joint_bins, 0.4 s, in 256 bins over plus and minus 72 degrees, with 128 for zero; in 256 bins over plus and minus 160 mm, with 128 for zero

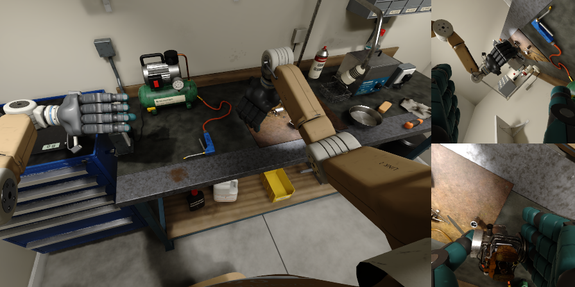R joints 40 25 70 -156 99 67, 655 -353 139, 17 1 -98, -44 90 -7, 65, tips 0 -50 179, 43 41 184, 14 41 184, -14 41 184, -43 41 184. L joints 53 24 28 99 -99 -145, 648 129 262, -5 -98 -18, 72 9 -69, 156, tips 0 97 181, 43 -93 184, 14 -93 184, -14 -93 184, -43 -93 184. Torso joints 707. Camera 98 -21 698, 62 -17 -76, -27 -96 0

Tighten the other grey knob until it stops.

129 132 122 131 126 168 82 128 128 128 128 128 128 128 128 128 128 128 128 128 128 128 128 128 128 128 128 128 255 128 128 128 128 128 128 128 128 128 128 128 128 128 128 128 128
